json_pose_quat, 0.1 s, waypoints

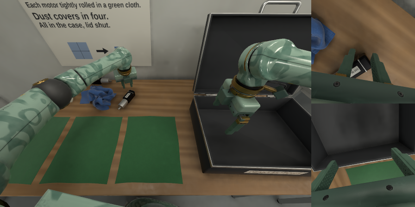R 440 -178 183, 1 1 -100, -99 -17 -1, 110. L 667 270 70, 22 14 -97, 49 -87 -1, 33. Base. Head 10 49. Camera 163 13 523, 65 11 -75, 17 -99 0
{"right": {"position": [0.440, -0.178, 0.183], "rotation": [0.004, -0.764, 0.645, 0.000], "gripper": 0.110}, "left": {"position": [0.667, 0.270, 0.070], "rotation": [0.040, -0.959, -0.252, -0.123], "gripper": 0.033}, "base": [0.000, 0.000, 0.000], "head": [0.172, 0.850]}

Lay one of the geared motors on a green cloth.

{"right": {"position": [0.440, -0.177, 0.184]}, "left": {"position": [0.651, 0.268, 0.072], "rotation": [0.025, -0.983, -0.161, -0.091], "gripper": 0.049}, "head": [0.185, 0.859]}
